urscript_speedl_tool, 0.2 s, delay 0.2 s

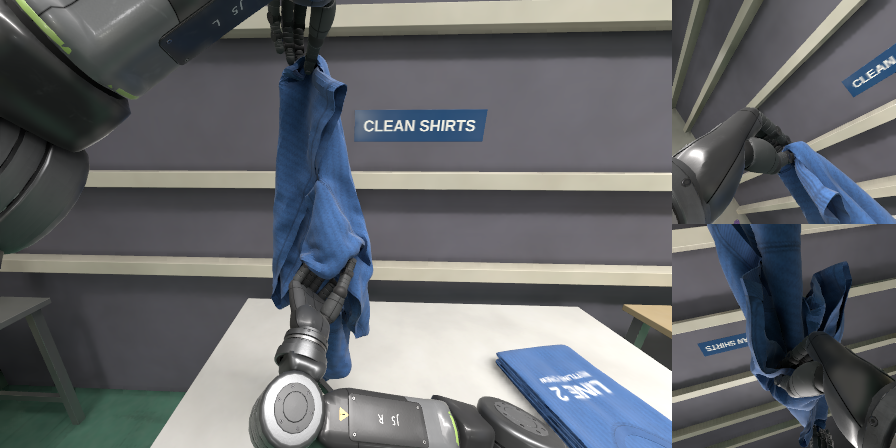R 19 194 386, 59 -62 52, -48 26 84, 0, tips 15 39 125, 22 49 125, 4 48 126, -12 47 122, -28 49 109. L -43 -132 440, -19 64 74, 16 77 -62, 1, tips 15 -37 125, 22 -53 127, 2 -53 128, -12 -47 122, -28 -49 109. Base. Head 3 17. Camera 724, 0 30 96, 100 0 0

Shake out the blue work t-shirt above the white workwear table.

speedl(in_tool([-0.013, -0.056, 0.072, -0.13, 0.43, 0.52]), a=5) # right
rq_move(255) # right
set_thumb([0.000, 0.000, 0.000]) # right
set_index([0.000, 0.000, 0.000]) # right
set_middle([0.000, 0.000, 0.000]) # right
set_ring([0.000, 0.000, 0.000]) # right
set_little([0.000, 0.000, 0.000]) # right
speedl(in_tool([-0.011, 0.004, 0.014, -0.01, 0.11, 0.05]), a=5) # left
rq_move(255) # left
set_thumb([0.000, 0.000, 0.000]) # left
set_index([0.000, 0.000, 0.000]) # left
set_middle([0.000, 0.000, 0.000]) # left
set_ring([0.000, 0.000, 0.000]) # left
set_little([0.000, 0.000, 0.000]) # left
set_base([0.000, 0.000, 0.00])
set_head([0.00, 0.00])
